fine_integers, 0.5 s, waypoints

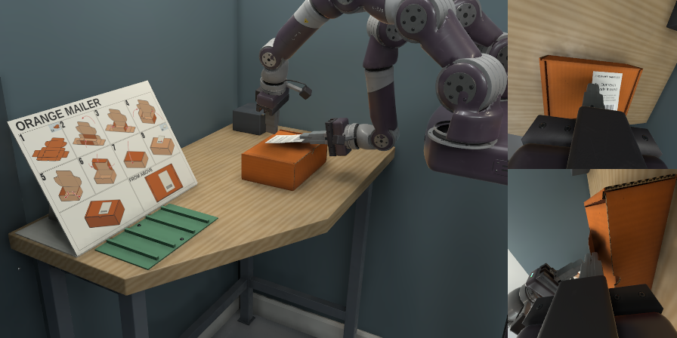R 490 -20 100, 98 2 -20, -20 0 -98, 0. L 570 32 130, 14 -24 -96, -3 -97 24, 0. Base. Camera -65 1253 582, 45 -80 -39, -87 -50 1
49023,-2049,10035,-13637,13390,-10915,37,56952,3238,13026,28870,-117,2104,0,0,0,0

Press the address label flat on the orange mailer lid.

48812,-2080,9357,-13650,13396,-10902,0,57667,-288,9347,28771,-23,2127,0,0,2,0
